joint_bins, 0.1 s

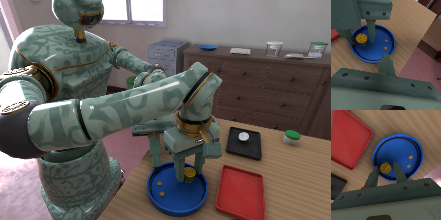R joints 121 44 -86 77 135 -124 -56, 660 -307 35, 1 -1 -100, -74 -67 0, 40. L joints 101 -18 -72 68 76 -69 35, 576 -296 31, 29 -69 -67, -92 -39 0, 0. Torso joints 87. Camera 685 -624 373, -22 84 -49, 97 26 1

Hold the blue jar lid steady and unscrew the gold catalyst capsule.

134 127 119 126 131 133 169 94 128 128 128 128 128 128 128 1 128
